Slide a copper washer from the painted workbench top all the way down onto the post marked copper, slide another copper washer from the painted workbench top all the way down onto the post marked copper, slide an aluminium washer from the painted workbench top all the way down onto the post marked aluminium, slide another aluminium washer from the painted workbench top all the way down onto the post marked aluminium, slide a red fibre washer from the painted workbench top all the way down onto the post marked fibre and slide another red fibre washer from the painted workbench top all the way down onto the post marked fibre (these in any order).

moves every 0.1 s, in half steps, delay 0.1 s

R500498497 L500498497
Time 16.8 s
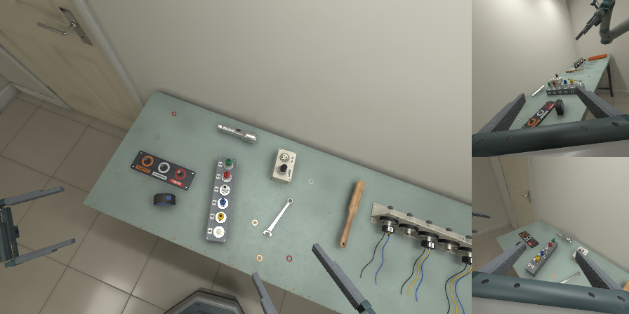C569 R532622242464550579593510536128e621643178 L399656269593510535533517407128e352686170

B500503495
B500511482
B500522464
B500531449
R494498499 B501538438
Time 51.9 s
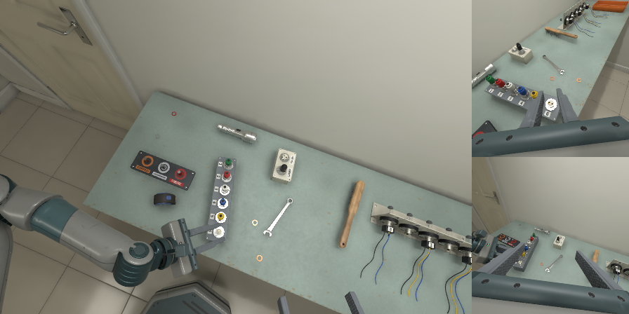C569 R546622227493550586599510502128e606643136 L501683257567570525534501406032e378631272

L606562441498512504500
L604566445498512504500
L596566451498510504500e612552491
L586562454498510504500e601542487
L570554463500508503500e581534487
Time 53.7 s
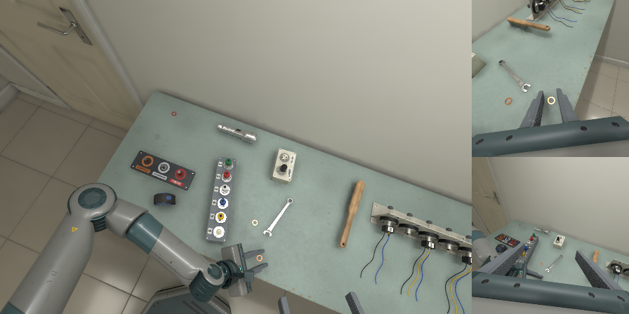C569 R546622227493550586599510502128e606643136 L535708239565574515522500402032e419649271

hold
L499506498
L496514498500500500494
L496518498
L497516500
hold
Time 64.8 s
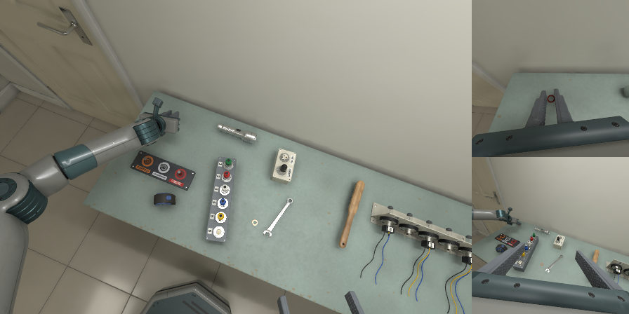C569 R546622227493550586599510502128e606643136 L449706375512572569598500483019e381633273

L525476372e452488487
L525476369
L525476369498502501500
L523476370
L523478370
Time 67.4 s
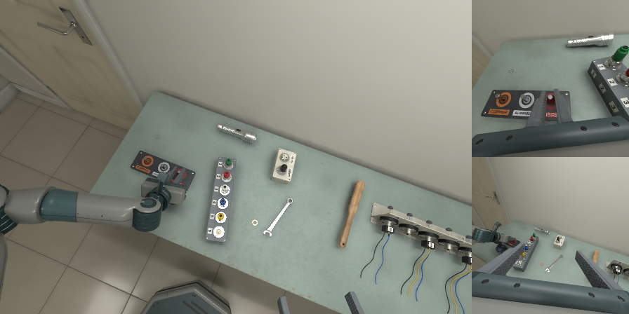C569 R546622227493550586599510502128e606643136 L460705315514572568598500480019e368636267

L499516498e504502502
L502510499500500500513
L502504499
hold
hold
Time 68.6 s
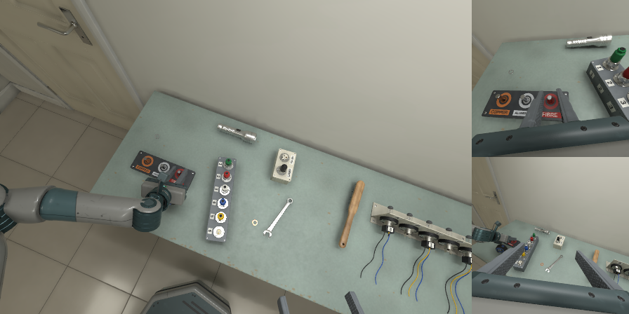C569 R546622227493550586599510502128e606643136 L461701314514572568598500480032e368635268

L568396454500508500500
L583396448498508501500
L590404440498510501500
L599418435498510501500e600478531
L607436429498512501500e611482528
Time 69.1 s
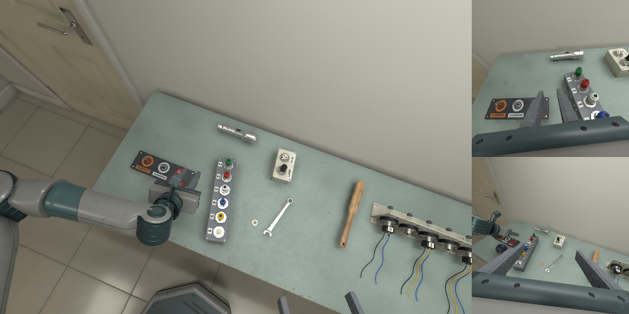C569 R546622227493550586599510502128e606643136 L477680304518572566596500473032e379628273

L615460426498512501500e622490524
L619482422498514501500e629502516
L621502421497514500500e632512506
L619518422499514498500e630520498
L612540426499512498500
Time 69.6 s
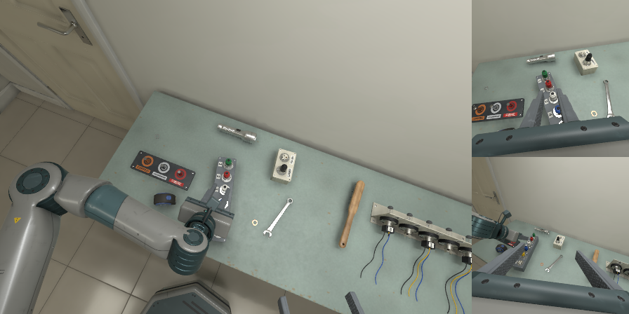C569 R546622227493550586599510502128e606643136 L502674289524574563593501464032e404627278

L604564432500512500500
L595582436498510501500
L589594441499510498500
L576594448499510498500
L561594458e556556471
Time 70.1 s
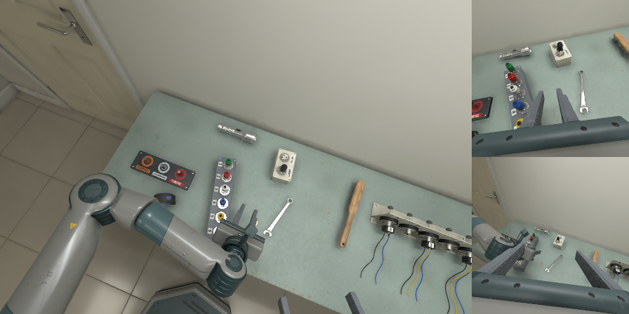C569 R546622227493550586599510502128e606643136 L523690275528574561591500458032e428637274

L541582471500506500500
L524574482
L509556493
L502540496
L499520498
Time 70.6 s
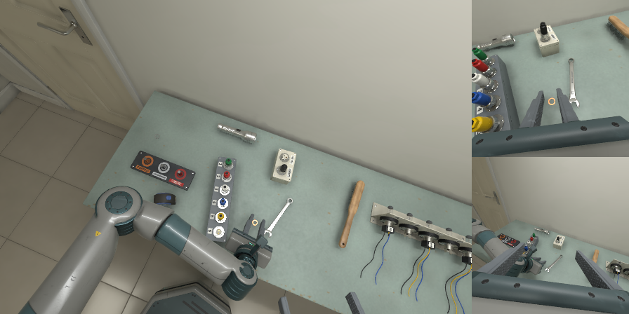C569 R546622226493550586599510502128e606643136 L531706270530574560589501455032e436647269

hold
hold
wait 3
L496498501
hold
hold
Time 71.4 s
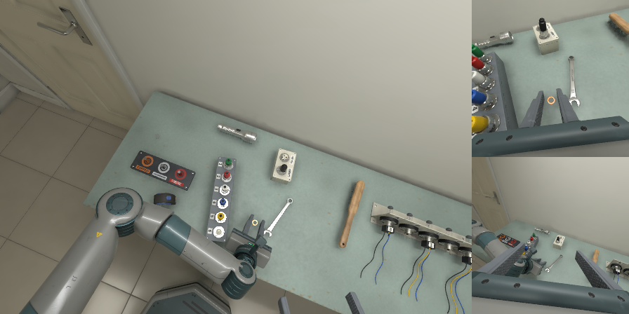C569 R546622226493550586599510502128e606643136 L531708270530574560589501455032e436649269

L496498498
hold
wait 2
L499506498
L499514498500500500494
L498520497
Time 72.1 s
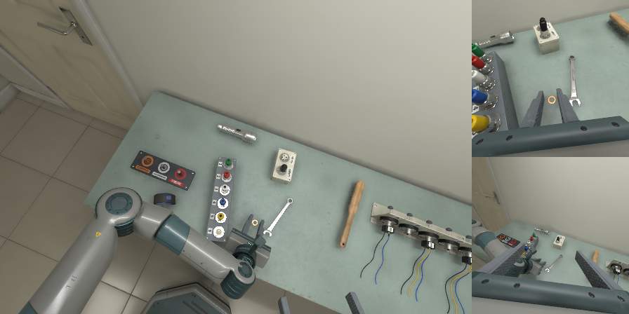C569 R546622226493550586599510502128e606643136 L531709270530574560589501455031e435649269

L499516498
hold
L499502498
hold
L499502498499500498491
hold
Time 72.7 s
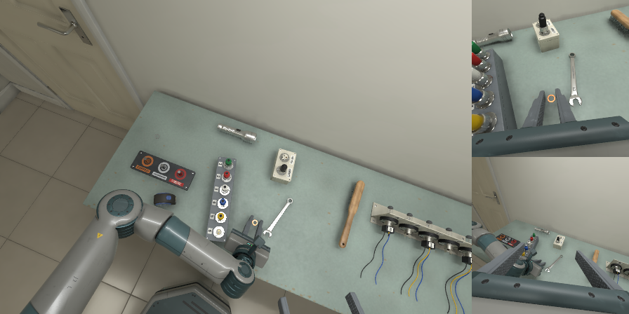C569 R546622226493550587599510502128e606643136 L531711270530574560589500455026e435650268

L497502500
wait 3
L494484502
L489464506
L478436517
L465416530e465446527
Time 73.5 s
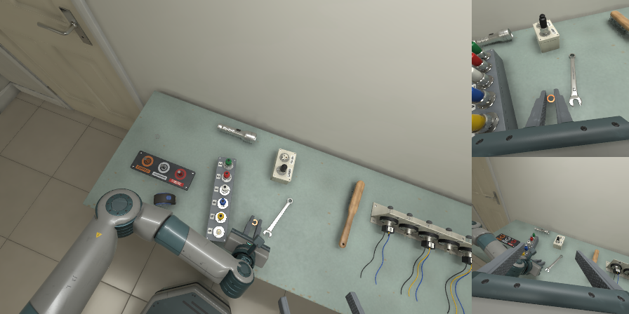C569 R546622227493550586599510502128e606643136 L530709270530574559589500455019e434650268

L452398542e450430534
L441392551e437426534
L432394556e425428531
L420402560500498500500
L407418562
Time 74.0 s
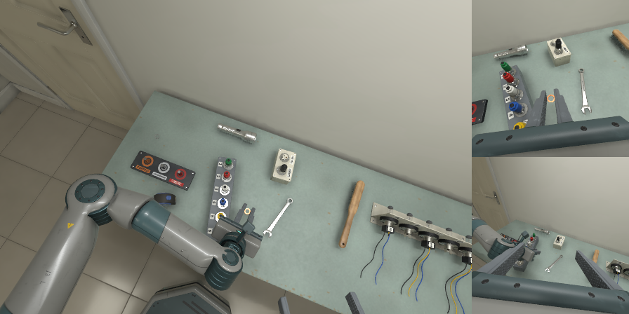C569 R546622227493550587599510502128e606643136 L520689279531574560589500455019e423636275

L392438563501496502500
L381468562e373468503
L376490559500496500500e365476493
L373510555500496500500
L373522555500494500500
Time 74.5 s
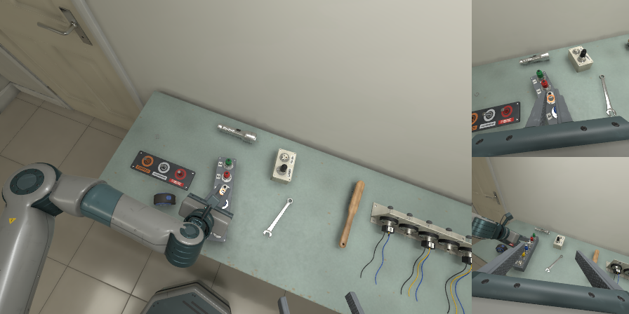C569 R546622227493550586599510502128e606643136 L498678292529574560590500456019e397627277

L373530555
L376534559500496500500e371494461
L377538560500496500500
L381540562
L382538564500496500500
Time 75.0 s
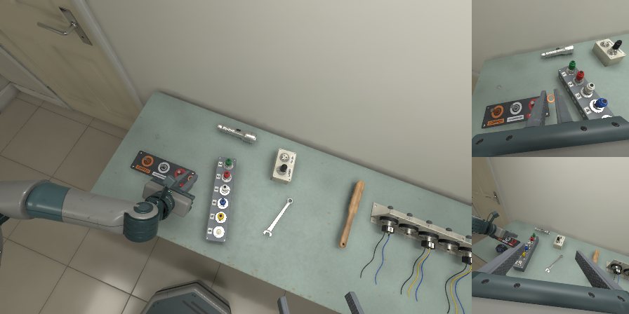C569 R546622227493550586599510502128e606643136 L472684305527574561591500459019e369626270

L381536562
L378530562e408480447
L379526559e415478447
L383522555500498500500e430474453
L394522549
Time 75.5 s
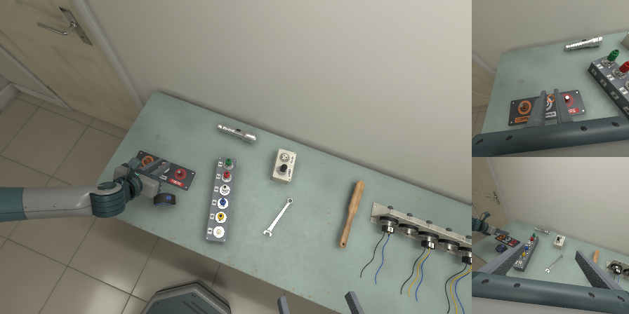C569 R546622227493550586599510502128e606643136 L446692319526574561592500461019e347623259

L412522540
L432524530
L458526518
L481524508
L494516499
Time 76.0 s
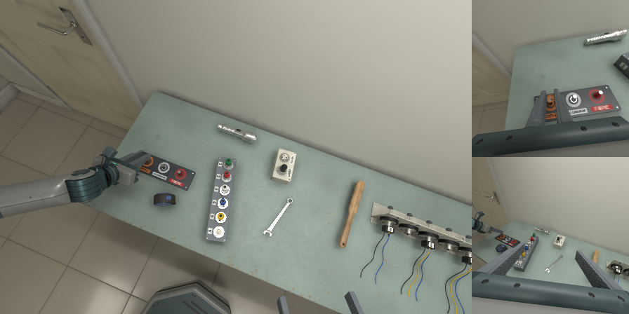C569 R545622227493550586599510502128e606643136 L428698327526575561592500461019e338620251

L500508497
hold
hold
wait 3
L503496498
hold
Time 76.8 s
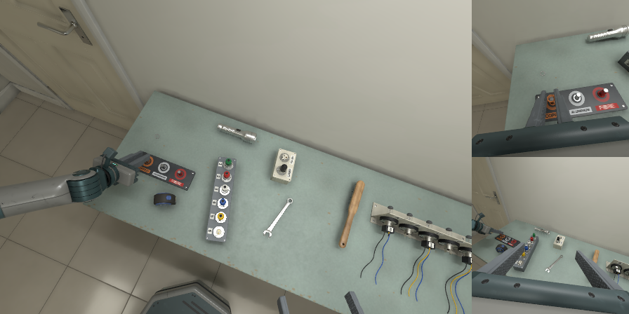C569 R546622227493550586599510502128e606643136 L427700328526575561592500461019e338621251

hold
L502496496
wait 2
L500500497
L500502497
L500506497
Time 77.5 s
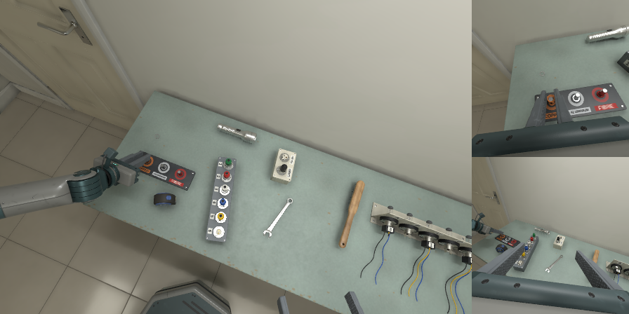C569 R546622227493550586599510502128e606643136 L428700328526575561592500461019e338621251

L500506497
L500508497
L499510498
L500518497
L500524497
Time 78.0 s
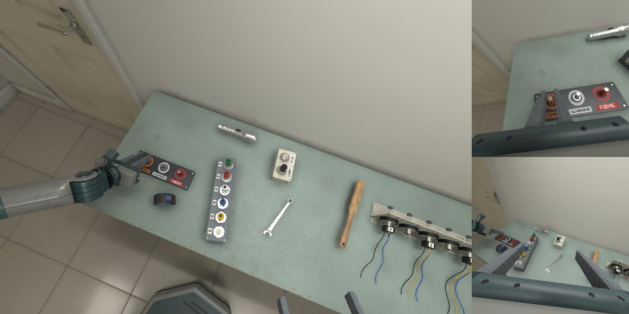C569 R546622227493550586599510502128e606643136 L428702328526575561592500461019e338622252

L500524497
L500520497
L500516497
L500512497501500502513
hold
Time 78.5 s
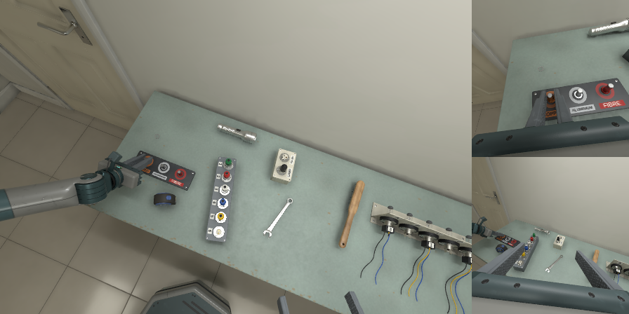C569 R546622227493550586599510502128e606643136 L428708328526575561592500461019e339624252

hold
hold
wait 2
L500482497
L501464502502500499500
L505448516503502498500
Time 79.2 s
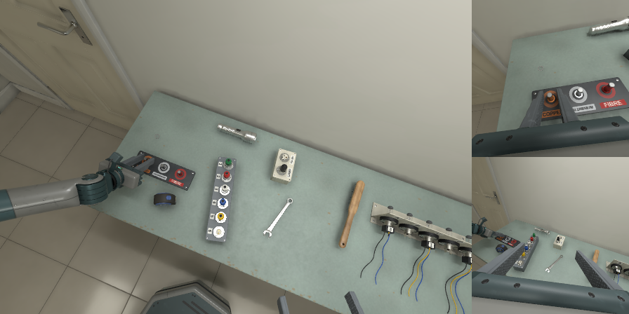C569 R546622227493550586599510502128e606643136 L428707328525574562592500461032e340624252

L508448537506506495500
L516468569511512494500
L518494595517516492500e526510520
L523512604518516491500e536516527
L521518598518516491500
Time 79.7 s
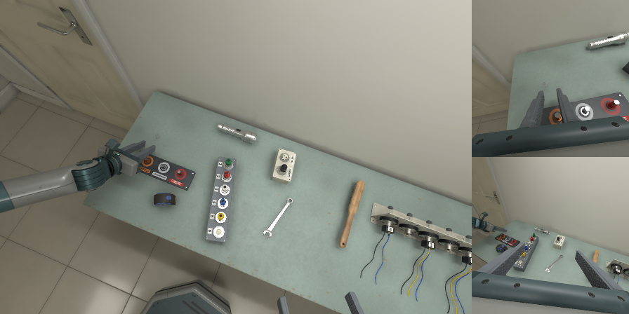C569 R546622227493550586599510502128e606643136 L430701340533569564589500455032e340623253

L517520581515512493500
L511520560512510496500
L507522535508506497500
L502520516
L502514503
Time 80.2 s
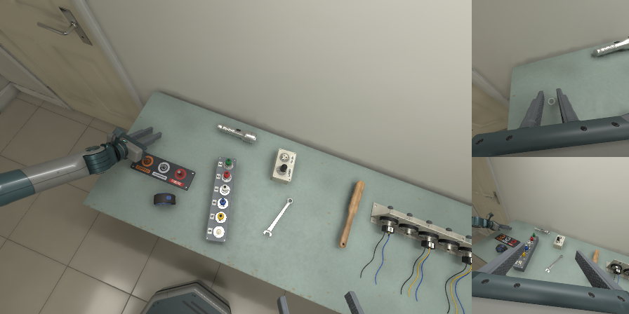C569 R546622227493550586599510502128e606643136 L433706355541562567586500448032e347627258

hold
hold
hold
L500506497
L500514497500500500494
L500520497
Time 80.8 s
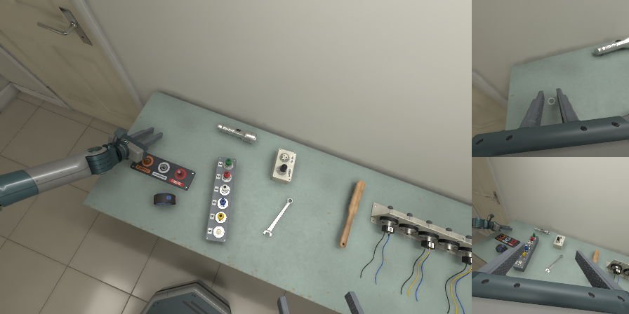C569 R546622227493550586599510502128e606643136 L433708355541561567586500448032e348629258

L499516498
L500508497
hold
hold
L500500497500500500491
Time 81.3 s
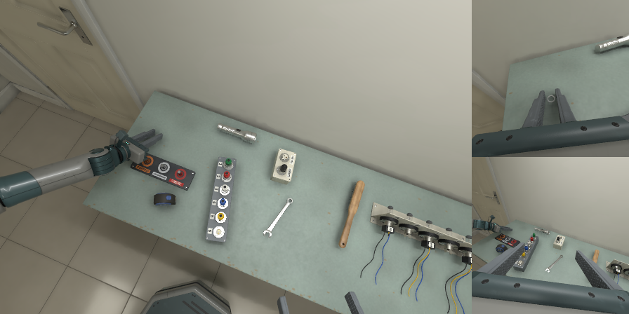C569 R546622227493550586599510502128e606643136 L433711355541561568586500448026e349631258

hold
hold
hold
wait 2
L502484493500502500500
L505468484500504500500
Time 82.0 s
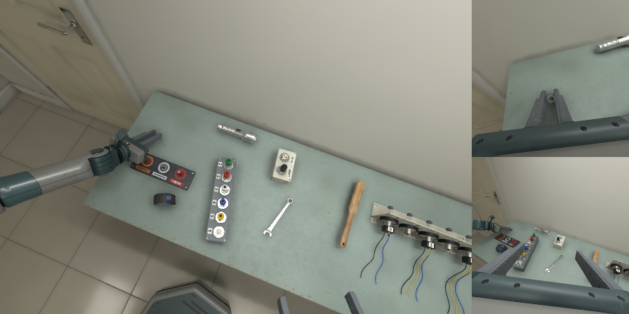C569 R546622227493550586599510502128e606643136 L433711355541561568586500448019e349631258

L514454456500514500500
L525452425500524500500
L535454395500534500500
L541456380500538500500
L542458378500540500500e463462475
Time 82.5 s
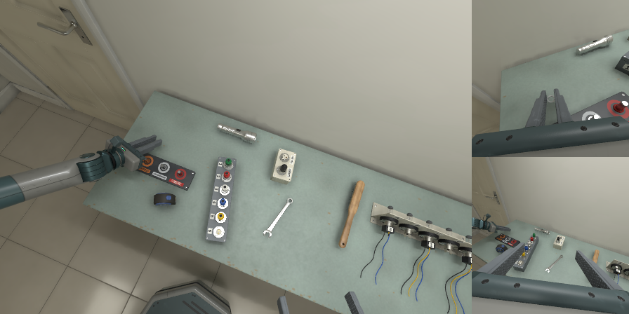C569 R545622227493550586599510502128e606643136 L437702343550561561577500437019e343626255

L538464387500538500500e468462479
L532476404500532500500
L527492424500526500500
L518508451
L510516474
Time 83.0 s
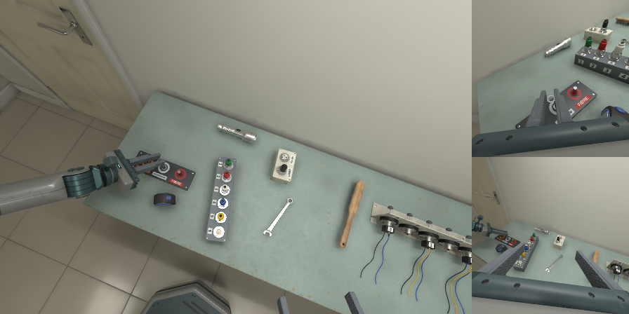C569 R546622227493550586599510502128e606643136 L444697322563561548560501420019e336619250

hold
L501506494499502498500
hold
hold
L500498497
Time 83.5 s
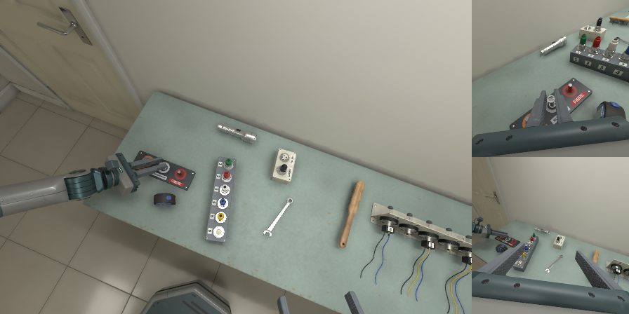C569 R546622227493550586599510502128e606643136 L445700320564561546559500419019e336620250

hold
L502502499
L500504497
L499506498
L500506497
L500508497
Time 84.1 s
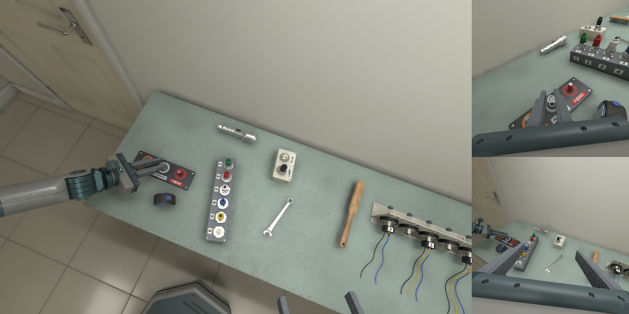C569 R546622227493550586599510502128e606643136 L445701321564561546558500419019e336620250

L500510497
L500518497
L500524497
L502524499
L500522497
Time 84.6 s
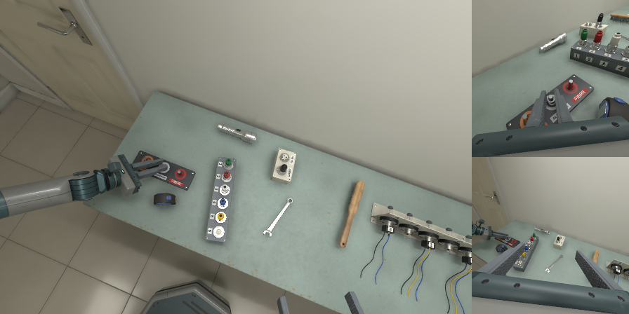C569 R546622227493550586599510502128e606643136 L445705320564561546558500419019e337622251

L502514499
L500512497501500502513
hold
hold
hold
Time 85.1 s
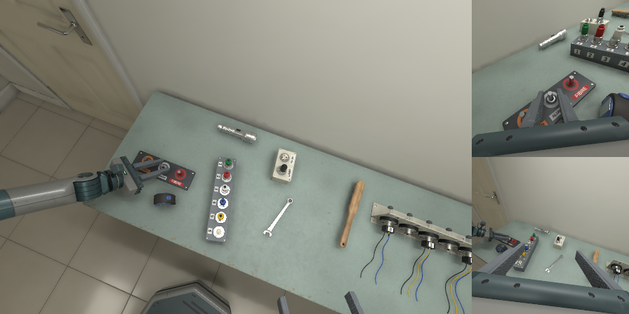C569 R546622227493550586599510502128e606643136 L445708321564561546558500419032e338624251

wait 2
L500482497
L500462497
L496430495
L490408490498500501540
L480394480497500502540
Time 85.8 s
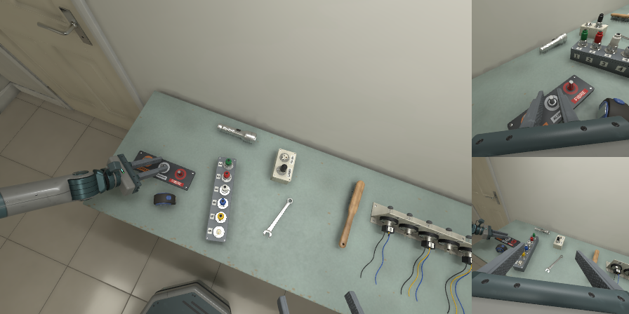C569 R546622227493550586599510502128e606643136 L444701321564561546559500419032e337622250

L468396472497500502540
L467408470497500502540
L469424473498500504540
L480444480498500504516
L486462485
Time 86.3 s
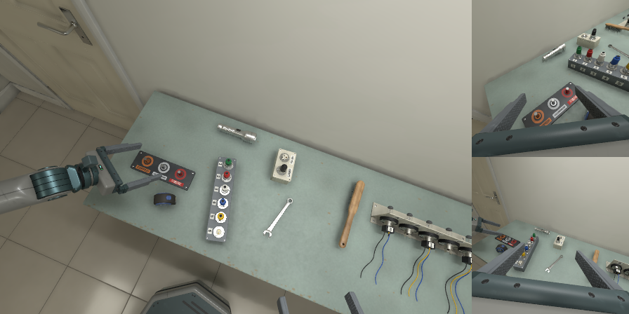C569 R545622227493550586599510502128e606643136 L438682316562564546559500419128e328614242

L493480491
hold
hold
hold
hold
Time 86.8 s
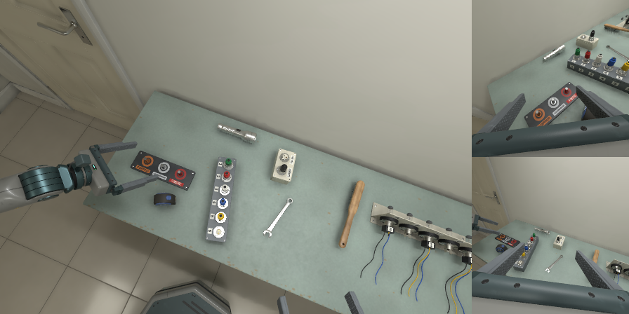C569 R546622227493550586599510502128e606643136 L437678315562565545559500419128e326613240

L500496497
hold
hold
hold
hold
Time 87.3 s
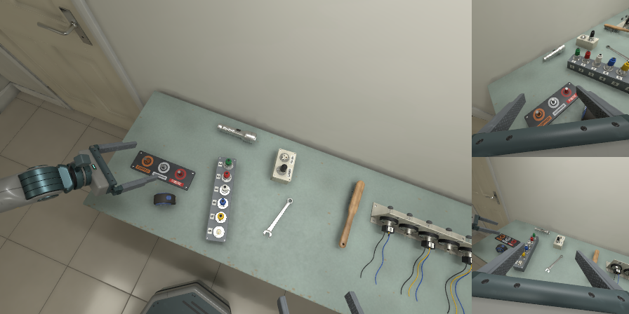C569 R546622227493550586599510502128e606643136 L437678315562565545559500419128e326613239

done
